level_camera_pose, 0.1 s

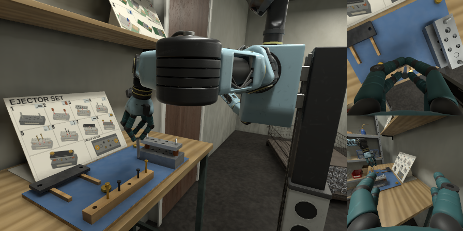R 108 68 1184, -82 7 -56, -56 -2 83, 112, tips 19 -66 131, 19 66 131, -19 66 131, -19 -66 131. L -117 198 629, -17 96 21, 79 0 61, 0, tips 19 7 130, 19 -6 130, -19 -15 131, -19 14 131. Base. Camera 1226, 1 20 98, 100 -4 0
R527517546418507444444498583112t500500500i500500500m500500500r500500500 L471550407483596521579500561000t500500500i500500500m500500500r500500500 B500500500

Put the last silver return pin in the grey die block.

R527517546418507444444497583112 L475547425487596524589500546000t500498499i500503499m500505498r500495498
